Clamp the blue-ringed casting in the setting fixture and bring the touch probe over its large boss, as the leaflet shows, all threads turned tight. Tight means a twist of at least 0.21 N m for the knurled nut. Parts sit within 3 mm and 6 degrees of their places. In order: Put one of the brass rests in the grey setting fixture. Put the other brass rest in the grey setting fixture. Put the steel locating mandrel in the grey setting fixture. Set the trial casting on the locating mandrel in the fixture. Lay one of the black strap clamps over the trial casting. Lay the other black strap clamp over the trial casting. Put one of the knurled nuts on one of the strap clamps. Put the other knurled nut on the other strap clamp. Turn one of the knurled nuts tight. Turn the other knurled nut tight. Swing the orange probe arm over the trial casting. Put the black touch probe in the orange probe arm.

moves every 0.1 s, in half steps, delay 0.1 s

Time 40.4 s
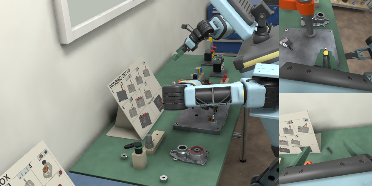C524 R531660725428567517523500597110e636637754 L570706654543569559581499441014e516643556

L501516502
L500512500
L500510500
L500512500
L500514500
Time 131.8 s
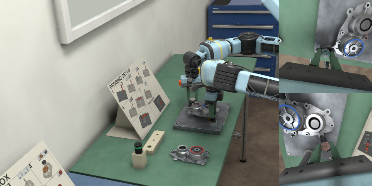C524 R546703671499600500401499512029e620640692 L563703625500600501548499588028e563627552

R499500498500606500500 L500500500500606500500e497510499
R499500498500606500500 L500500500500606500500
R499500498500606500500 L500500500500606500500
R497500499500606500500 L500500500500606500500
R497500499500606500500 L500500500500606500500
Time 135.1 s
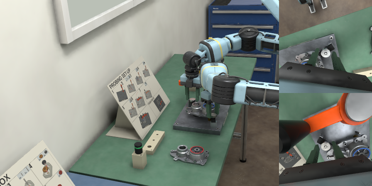C524 R546703671499600499587501450042e620635691 L563703625501600501422501437042e560637550

R500500500499460498500 L500500500500460500500
R500500500500436500500 L500500500500432500500
R500500500501420502500 L500500500500410500500e501492502
R502492499500434500500 L500500500500398500500
R501474502500468500500 L500500500500394500500
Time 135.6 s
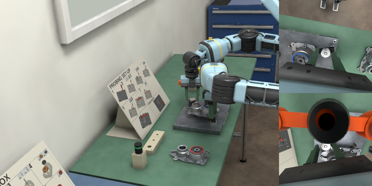C524 R546703670499600499600501498042e619636691 L563703625501600501467501405042e560636550

R501456502503490501500e504468498 L500500500500392500500e502486499
R507448506509492501500 L500500500500392500500
R515446509515488500500 L500498500500394500500
R517452515522484501500 L502500499500394500500
R515454515528482504500 L500500500500392500500
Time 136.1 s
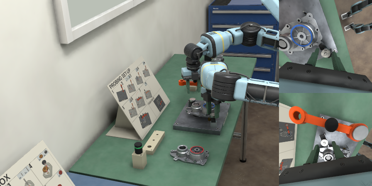C524 R548691672498600508599501512042e621629692 L563703625501600501562500421042e561633550

R515452515530480505500 L500502500500392500500e503484503
R515452515528480505504 L500500500500392500500
R515452515528480505500 L500498500500394500500
R513454516527480508500 L500500500500398500500
R512454512528480510500 L500500500500406500500
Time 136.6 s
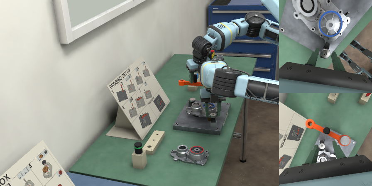C524 R552679676489594533595501531046e625617693 L563703625501600501600499510042e562630551

R512460512528480510500 L500490500500432500500
R510466513526480511500 L499474498500468500500
R510474513524480511500 L491460493503490501500
R509484511525480513500 L477452482506494504500e499464466
R508494509525480513500 L455456467512490508500e493470442
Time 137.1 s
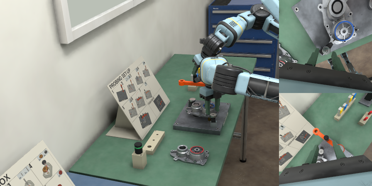C524 R555669680471581551587501549046e632609695 L561697624500600502587499549042e562627550

R506504508526480515500 L435468449518486512500e487480414
R503510507521482513500 L421480438523484512500e487492399
R502514506515488509500 L415484434523482514500e494494398
R502512504509492507500 L415486434521482515513e499502400
L415488434520482517500e504506407
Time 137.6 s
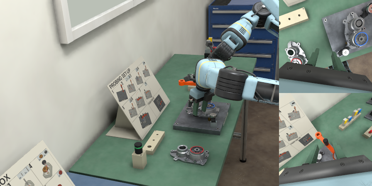C524 R556671682454566559579500561046e635607697 L543689609487597520579498561042e560622527

R502502499500500500500 L417492433520482517500
L415488434520482517500
R500500500 L415492432519480518500
L415492432519480520500
L417492433518482521500e519516433
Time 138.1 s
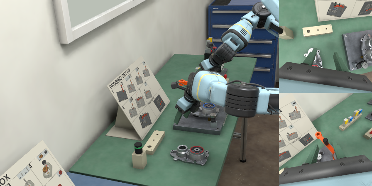C524 R556672682453566559578501562046e635607698 L520687590466588533567498574055e563625504

L416492431518482521500e519514442
L414492430516482522500
L414496430516482522500
L415498432516482523500
L418502430514482522500
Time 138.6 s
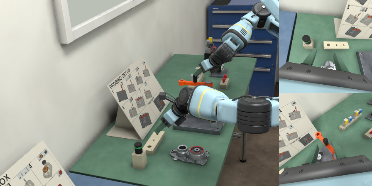C524 R556672682453566559578501562046e635607698 L498685571444574537554498584055e568631488

L429502439510484519500e510518478
L446502455509488516500e507512486
L469502474507492510500e502508495
Le501504497
L497500499
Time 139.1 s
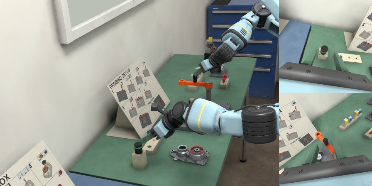C524 R556672682453566559578501562046e635607698 L484686559430562536544498590055e570636483

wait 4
L500502500
hold
hold
hold
R494508507
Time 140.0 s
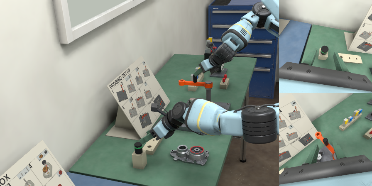C524 R556672682453566559578501562046e635607698 L483686559430562536544498590055e570636483

R489518515
R482532525
R479538528
R482532523
R487522516e495506498
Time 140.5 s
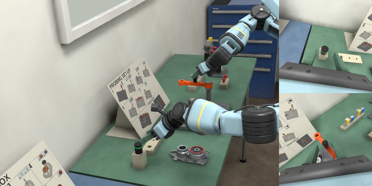C524 R553678686453566559579501562046e634612699 L483686559430562536544498590055e570636483

R493510509e497502497
hold
hold
L501500502
R500500500500500500463
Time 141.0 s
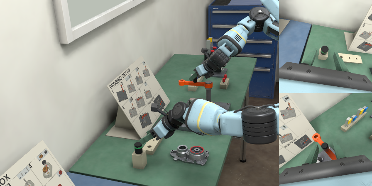C524 R551681689453566559578501562046e633613699 L484686559430562536544498590055e570636483

hold
hold
hold
hold
hold
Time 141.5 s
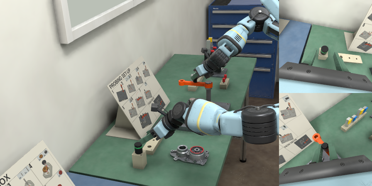C524 R551681689453566559578501562019e633613699 L484686559430562536544498590055e570636483

R499500498500496500500
R497500493500490500500
R496500486500480500500
R494500481500470500500
R495500478500464500500
R496500476500462500500
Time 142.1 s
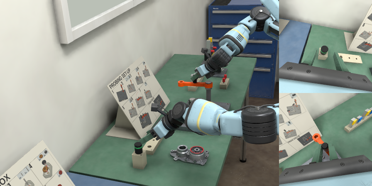C524 R550680686446566552570501572019e635613701 L484686559430562536544498590055e570636483

R498500475500462500500
R500500474500462500500e530512529
R501500476500462500500e531522532
R502500475500462500500e531514528
R505500476500462500500
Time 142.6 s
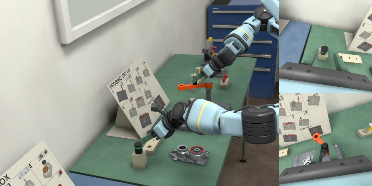C524 R549680680431565531541501591019e643616708 L484686559430562536544498590055e570636483

R505500476500462500500
R508500477500464500500
R510500476500462500500
R512502477499462498500e530512520
R513502479499462498500e527512517
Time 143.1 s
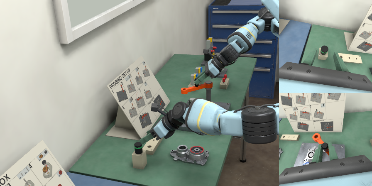C524 R551680673424565505507500600019e650617714 L484686559430562536544498590055e570636483

R516502480500462500500e526510515
R516502480500462500500e526510515
R516502482500464500500e523512514
R519502483500464500500e520510511
R520502485500462500500e517512510
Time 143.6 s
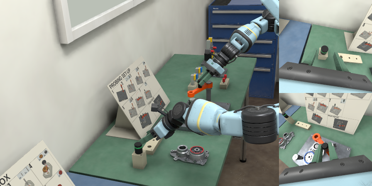C524 R554680668427565479472500596019e657620718 L484686559430562536544498590055e570636483

R521502487500462500500e519524514
R521502489500464500500e515538515
R524502490500462500500
R524504490500462500500
R523504492500464500500
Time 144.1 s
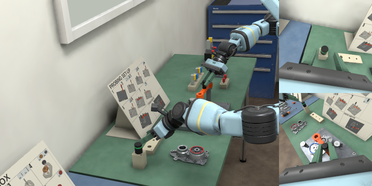C524 R559680664439565456441500581019e661627721 L484686559430562536544498590055e570636483

R522504495500468500500
R516504497498476501500
R511502500498484501500
hold
hold
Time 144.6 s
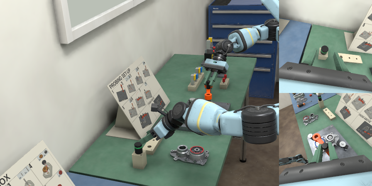C524 R564680662452566442423499563019e662635723 L484686559430562536544498590055e570636483

hold
R501502502498502501521
hold
hold
hold
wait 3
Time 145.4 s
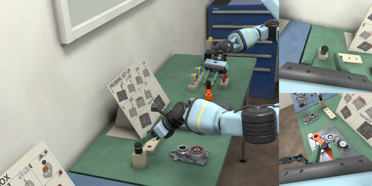C524 R564680663452565442423499563039e662635723 L484686559430562536544498590055e570636483

R500500500500500500500
R503492501 L494508502
R505476507 L483524507
R510460513 L471540514
R511450517 L459548522
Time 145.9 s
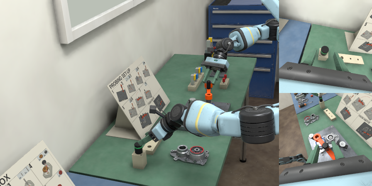C524 R565677664451565442423499563040e663634723 L481690560430562536544498590055e569637484

R512448519500506500500 L463546520
R509456522500516500500e530474505 L479540511
R507468527500528500500e536470502 L494526502
R506480530500534500500 L500510500
R506492534501536497500 L501504497500500500464
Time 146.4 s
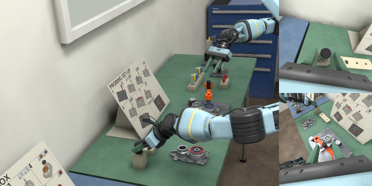C524 R568666670443565450433499574040e670628724 L475699563430562536544498590055e565642492

R507496536502536499500
R507500536500536500500
R507500536500538500500
R507502538499538498500
R509504537499536498500
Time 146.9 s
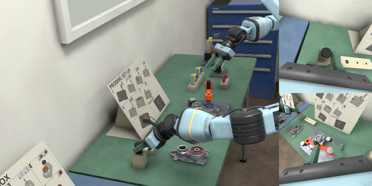C524 R569665679430566471462500592040e678625725 L475699563430562536544498590032e565642492

R510506539500536500500 L500490500
R510506539502538499500 L500472500
R510504539502538499500 L501452502e503470497
R512504538500538500500 L501442502
R512504538500538500500 L501438502
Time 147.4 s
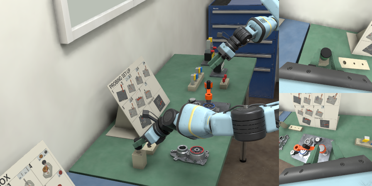C524 R572666690425566497495500600040e682625725 L475693563430562536544498590031e565639491

R512502538500536500500 L501436502
R510500533500530500500 L514442513500504500500
R508500525500522500500 L536456535500510500500
R505500513500514500500 L557466556501516502500e504478498
R502500506 L571472570500520500500
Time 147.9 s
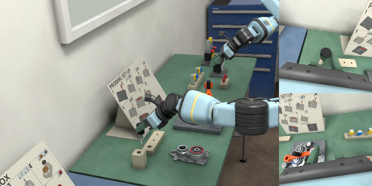C524 R574666698427566517522500598040e683625725 L480678568432562539549498587031e567633490

L578472576500522500500
L578472576500522500500
L578472576500522500500
L578472576500524500500e496480521
L580470575500524500500e496472526
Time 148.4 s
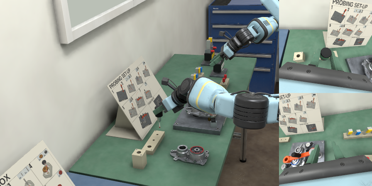C524 R575666699427566517523500597040e683625725 L501671589441562552565499576031e566629492

L580468575500522500500
L580472575500522500500
L578466576500524500500e493476535
L579470573500522500500e493476540
L580470575500522500500e494476542
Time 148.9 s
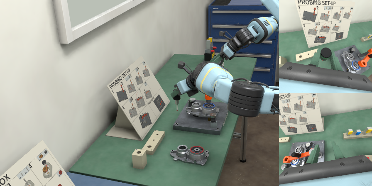C524 R574666699427566517523500597040e683625725 L521662609453562563580499560031e565622500

L580476575500524500500e494476548
L580480577502524499500e494480553
L582486576502524499500e494486557
L584494575500524500500e494490563
L582502576500524500500e495494565
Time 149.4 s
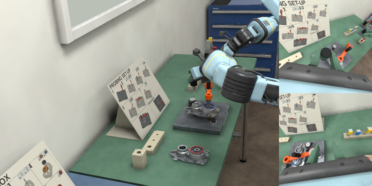C524 R574667699427566517523500597040e683625725 L543657630468562572591499541031e563617514

L581512572500524500500e495502565
L568518562500520500500e496506558
L549520544502514499500e497510545
L528516525502510499500e498510525
L512506508e500502511
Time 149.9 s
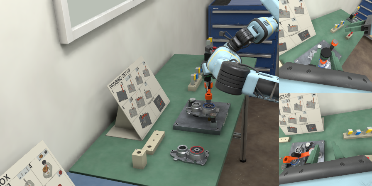C524 R575666699427566517523500597040e683625725 L560661647481562576597499524031e561617529

L503500501
hold
hold
L500508500
L502516499
L502520499
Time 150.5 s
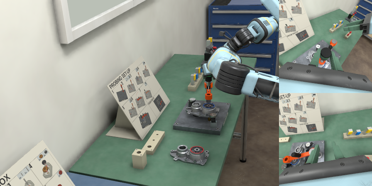C524 R575666699427566517523500597040e683625725 L561662648482562577597499523031e561618531

L500518500
L500524500
L500532500
L499534498
L499534498
